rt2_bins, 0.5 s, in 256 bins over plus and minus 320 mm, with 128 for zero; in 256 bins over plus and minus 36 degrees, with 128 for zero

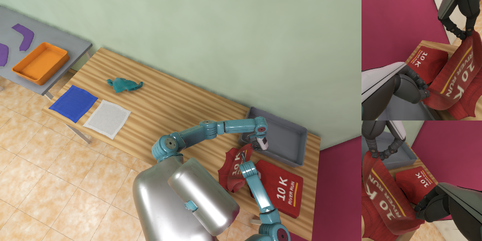R 445 -15 242, -11 8 -99, 82 -56 -14, 0, tips 11 37 125, 22 48 125, 4 52 126. L 588 113 242, -7 12 -99, -46 88 14, 0, tips 17 -36 124, 21 -51 126, 7 -50 125. Base. Camera -51 19 1296, 24 37 -90, 91 -41 8

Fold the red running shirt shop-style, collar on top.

0 128 128 120 128 128 128 255 128 128 128 128 128 128 128 128 128 128 128 120 128 128 128 255 128 128 128 128 128 128 128 128 128 128 128 128
